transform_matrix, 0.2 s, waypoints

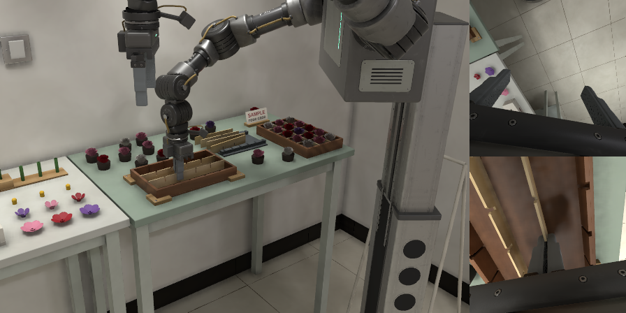R 547 -180 32, 0 0 -100, -57 82 0, 2. L 555 304 453, 0 0 -100, 0 100 0, 110. Base. Camera 400 1273 738, -2 -91 -40, -100 2 1
right matrix: -0.818 -0.575 0.000 0.547 -0.575 0.818 -0.002 -0.180 0.001 -0.001 -1.000 0.032; gripper: 0.002
left matrix: -1.000 0.000 -0.001 0.555 0.000 1.000 0.000 0.304 0.001 0.000 -1.000 0.453; gripper: 0.110
base: 0.000 0.000 0.000

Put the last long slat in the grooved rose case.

right matrix: -0.818 -0.575 0.001 0.547 -0.575 0.818 -0.002 -0.180 0.000 -0.002 -1.000 0.028; gripper: 0.000
left matrix: -1.000 0.000 -0.001 0.555 0.000 1.000 0.001 0.304 0.001 0.001 -1.000 0.453
